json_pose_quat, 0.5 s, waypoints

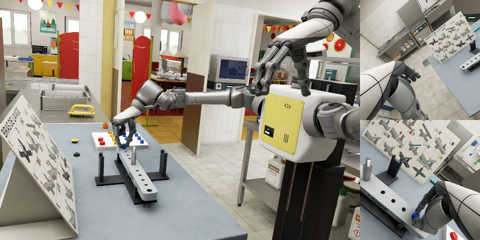R 735 -159 77, -1 0 -100, 100 10 -1, 5, tips 16 35 134, 20 62 136, 7 49 67, -12 47 60. L 539 438 386, 0 0 -100, -100 0 0, 104, tips 9 10 133, 25 -112 135, 7 -113 135, -11 -113 131. Base. Camera 964 911 440, -39 -89 -23, -92 38 9
{"right": {"position": [0.735, -0.159, 0.077], "rotation": [0.005, -0.672, -0.740, 0.003], "gripper": 0.005, "thumb": [0.016, 0.035, 0.134], "index": [0.020, 0.062, 0.136], "middle": [0.007, 0.049, 0.067], "ring": [-0.012, 0.047, 0.060]}, "left": {"position": [0.539, 0.438, 0.386], "rotation": [0.001, 0.707, -0.707, 0.000], "gripper": 0.104, "thumb": [0.009, 0.010, 0.133], "index": [0.025, -0.112, 0.135], "middle": [0.007, -0.113, 0.135], "ring": [-0.011, -0.113, 0.131]}, "base": [0.000, 0.000, 0.000]}

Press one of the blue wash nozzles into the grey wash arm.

{"right": {"position": [0.734, -0.159, 0.072], "rotation": [0.001, -0.668, -0.744, 0.000], "gripper": 0.000, "thumb": [0.018, 0.057, 0.127], "index": [0.021, 0.042, 0.126]}, "left": {"position": [0.539, 0.439, 0.386]}}
